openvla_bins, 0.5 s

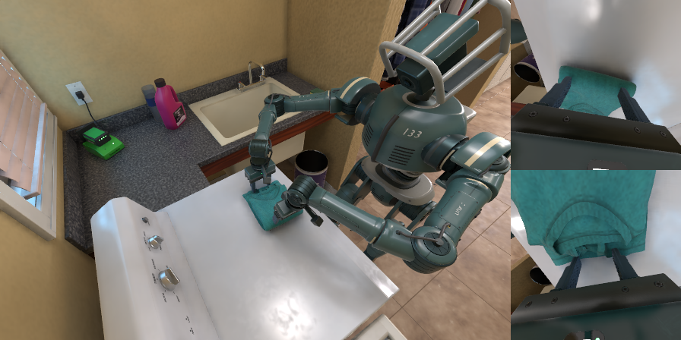R 23 65 958, 5 67 74, -87 39 -30, 57. L 110 152 810, -8 48 87, -87 39 -29, 86. Base. Camera 1686, -8 -70 -71

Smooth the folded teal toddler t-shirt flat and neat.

128 128 128 128 128 128 132 127 133 137 128 128 128 200 128 128 128
